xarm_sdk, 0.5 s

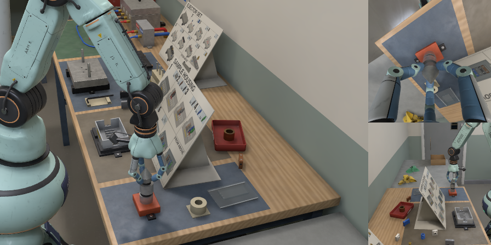R 308 -177 965, 0 2 -100, 81 58 1, 29, tips 0 -21 146, 21 11 146, -19 12 146. Base. Camera 120 -1218 1784, 23 82 -52, 97 -25 3
arm.set_servo_cartesian([308.5, -177.3, 964.5, 179.6, -0.9, 125.8])
arm.set_gripper_position(173)
arm.move_thumb(0.0, -21.0, 146.5)
arm.move_index(21.0, 11.1, 146.0)
arm.move_middle(-19.3, 12.1, 145.5)
base.move(0.0, 0.0, 0.0)

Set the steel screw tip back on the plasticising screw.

arm.set_servo_cartesian([308.3, -175.3, 963.3, 180.1, -0.5, 62.1])
arm.set_gripper_position(87)
arm.move_thumb(0.0, 2.1, 134.4)
arm.move_index(-7.4, -5.4, 127.6)
arm.move_middle(6.0, -5.6, 128.5)
base.move(-0.1, -0.1, 0.0)
